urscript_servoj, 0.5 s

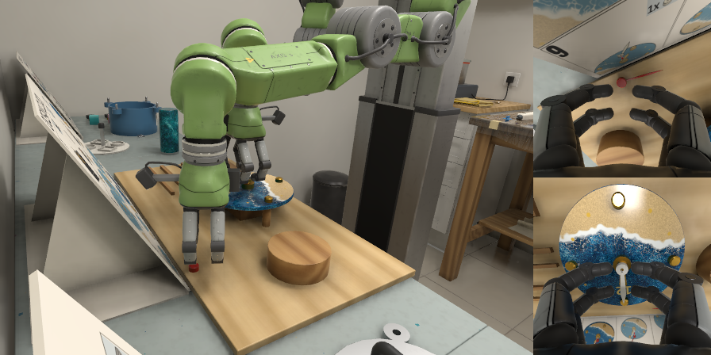R joints -33 16 37 55 127 140 73, 500 81 83, -1 0 -100, 5 100 0, 23, tips 19 -19 130, 18 19 131, -18 19 131, -18 -19 131. L joints 3 35 41 7 31 -100 91, 650 229 40, 0 0 -100, -44 -90 0, 23, tips 18 20 130, 18 -19 130, -18 -19 131, -18 19 131. Torso joints 721. Base. Camera 851 661 340, -54 -76 -35, -83 56 6
servoj([-0.5839, 0.2740, 0.6538, 0.9679, 2.2105, 2.4415, 1.2716]) # right
rq_move(209) # right
set_thumb([0.019, -0.019, 0.130]) # right
set_index([0.018, 0.019, 0.131]) # right
set_middle([-0.018, 0.019, 0.131]) # right
set_ring([-0.018, -0.019, 0.131]) # right
servoj([0.0535, 0.6073, 0.7210, 0.1301, 0.5373, -1.7487, 1.5962]) # left
rq_move(208) # left
set_thumb([0.018, 0.020, 0.130]) # left
set_index([0.018, -0.019, 0.130]) # left
set_middle([-0.018, -0.019, 0.131]) # left
set_ring([-0.018, 0.019, 0.131]) # left
set_torso([0.721])
set_base([0.000, 0.000, 0.0000])

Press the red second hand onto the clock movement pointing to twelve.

servoj([-0.5841, 0.2430, 0.7436, 0.8957, 2.2293, 2.4156, 1.2906]) # right
rq_move(208) # right
set_index([0.018, 0.020, 0.131]) # right
set_middle([-0.018, 0.020, 0.131]) # right
set_ring([-0.018, -0.020, 0.131]) # right
servoj([0.0561, 0.6113, 0.5972, 0.2347, 0.5265, -1.7286, 1.5636]) # left
rq_move(209) # left
set_middle([-0.018, -0.020, 0.131]) # left
set_torso([0.717])
